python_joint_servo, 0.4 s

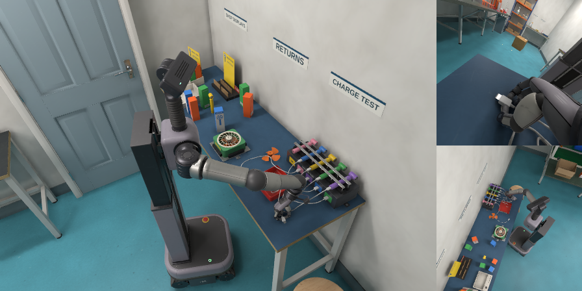R joints 86 28 51 61 107 95 29, 462 -267 -1, 4 -36 -93, -99 -11 0, 5, tips 15 25 90, 15 50 92, 6 37 58, -8 34 52. Torso joints 772. Base. Camera 165 -1030 1260, 3 73 -69, 99 -12 -9
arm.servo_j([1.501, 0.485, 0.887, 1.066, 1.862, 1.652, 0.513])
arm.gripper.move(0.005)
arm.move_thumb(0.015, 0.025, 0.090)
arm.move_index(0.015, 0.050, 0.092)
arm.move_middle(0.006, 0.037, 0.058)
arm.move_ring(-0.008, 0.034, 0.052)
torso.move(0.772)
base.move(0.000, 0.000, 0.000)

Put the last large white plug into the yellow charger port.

arm.servo_j([1.630, 0.522, 0.888, 1.244, 1.847, 1.710, 0.538])
arm.gripper.move(0.000)
arm.move_thumb(0.016, 0.037, 0.085)
arm.move_index(0.017, 0.039, 0.086)
arm.move_middle(0.006, 0.037, 0.054)
arm.move_ring(-0.008, 0.034, 0.049)
